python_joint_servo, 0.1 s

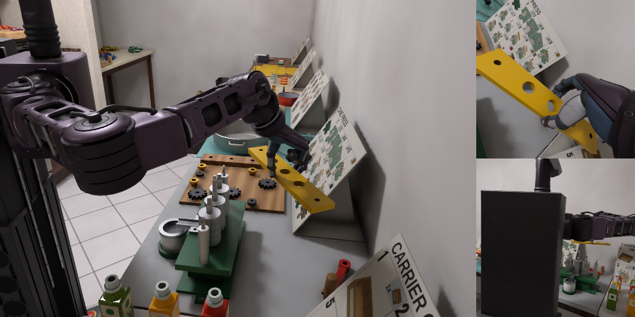R joints 94 57 -85 101 74 -66 33, 558 -208 1089, 0 0 -100, 97 26 0, 44, tips 13 11 105, 21 68 106, 6 68 106, -8 35 47, -18 35 43. Torso joints 706. Base. Camera 384 -807 1408, 11 90 -43, 99 -11 2
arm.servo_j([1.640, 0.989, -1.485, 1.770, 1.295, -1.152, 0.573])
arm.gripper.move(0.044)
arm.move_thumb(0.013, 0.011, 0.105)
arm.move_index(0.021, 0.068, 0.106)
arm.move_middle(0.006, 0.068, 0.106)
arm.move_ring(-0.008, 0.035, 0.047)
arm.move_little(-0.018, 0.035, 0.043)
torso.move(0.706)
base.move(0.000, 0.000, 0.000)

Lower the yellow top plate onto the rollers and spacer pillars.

arm.servo_j([1.648, 0.985, -1.483, 1.778, 1.294, -1.164, 0.584])
arm.gripper.move(0.029)
arm.move_thumb(0.017, 0.048, 0.093)
arm.move_index(0.018, 0.049, 0.102)
arm.move_middle(0.005, 0.049, 0.100)
arm.move_ring(-0.008, 0.036, 0.046)
arm.move_little(-0.018, 0.036, 0.043)
base.move(-0.001, 0.007, -0.010)
